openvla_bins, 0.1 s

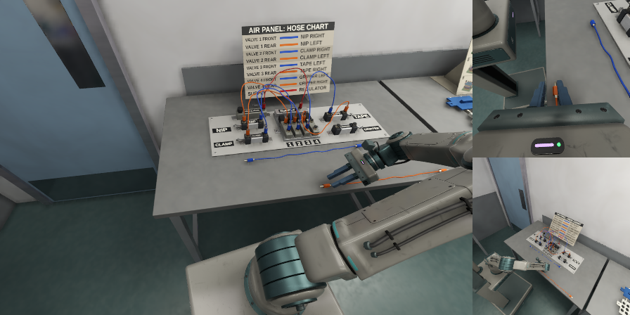R 336 79 724, -75 51 42, -15 -75 65, 23. Base. Camera 657, 0 -64 -77

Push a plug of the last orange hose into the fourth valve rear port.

127 130 135 128 128 128 54 128 128 128
